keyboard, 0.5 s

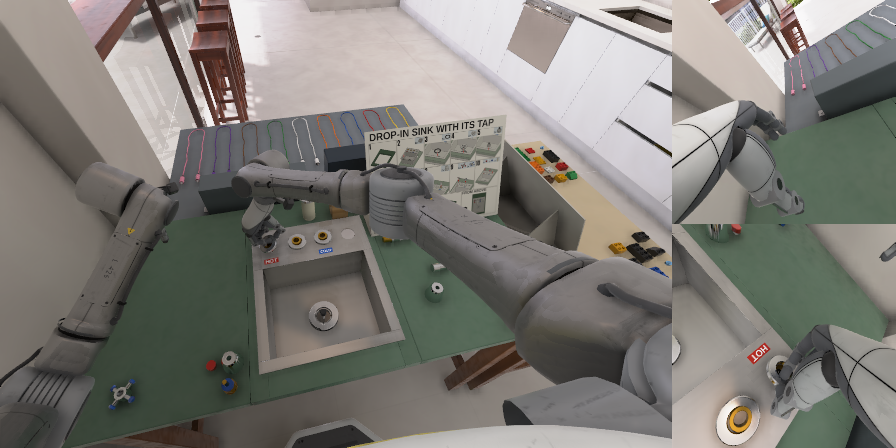R -180 677 507, 29 95 14, -84 32 -44, 2, tips 17 36 122, 20 60 123, 7 48 68, -12 47 60. L -427 556 469, 0 100 0, 52 0 -85, 91, tips 10 2 133, 26 -105 135, 7 -105 135, -11 -43 71. Base. Head -12 50. Camera 1559, 0 77 64, 100 0 0

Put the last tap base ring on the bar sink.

R> d2 f7 w1 x1 thumb -1 0 0
